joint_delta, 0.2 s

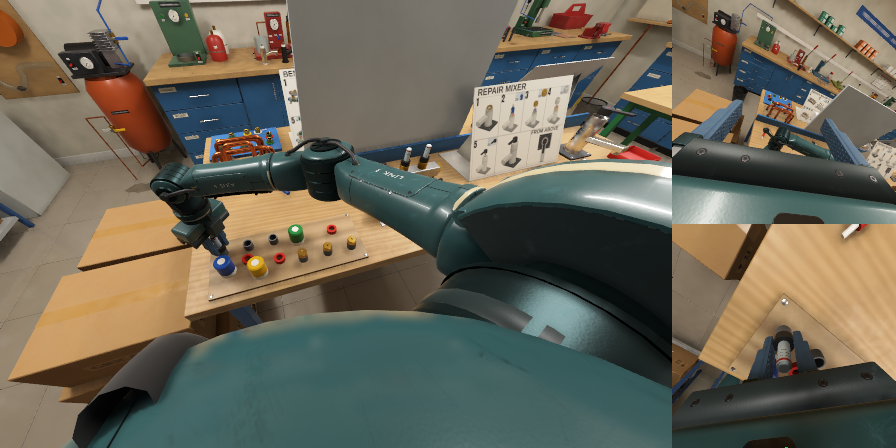R joints 76 1 -90 53 -101 81 20, 542 12 35, 0 0 -100, 55 -83 0, 26. L joints 70 45 -8 137 67 -96 -127, 406 194 509, 88 -42 -23, -36 -90 25, 110. Torso joints 482. Base. Head -35 50. Camera 93 -45 518, 53 -37 -76, -58 -82 0

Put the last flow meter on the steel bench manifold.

R517509507520508518509475 L501500500500500500501500 B500500500 E501500
